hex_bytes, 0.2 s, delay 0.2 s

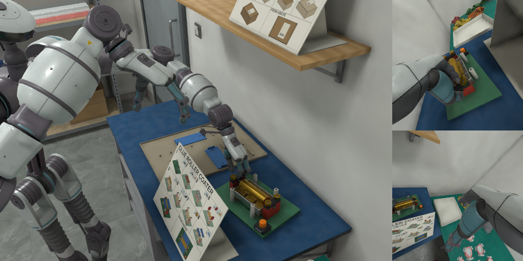R -123 473 811, 0 100 0, 93 0 -38, 119, tips 21 -14 152, 30 130 154, 6 130 155. L 109 1010 1172, 0 100 -1, -60 1 80, 28, tips 21 -36 153, 30 -82 155, 6 -85 155. Base. Camera 1118, -3 56 83, 100 6 0

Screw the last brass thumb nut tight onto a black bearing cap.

80080080080080080000080080080080080080080080080089A725805800800800CC58008008007FC80F7FD7FD8117FD800800800
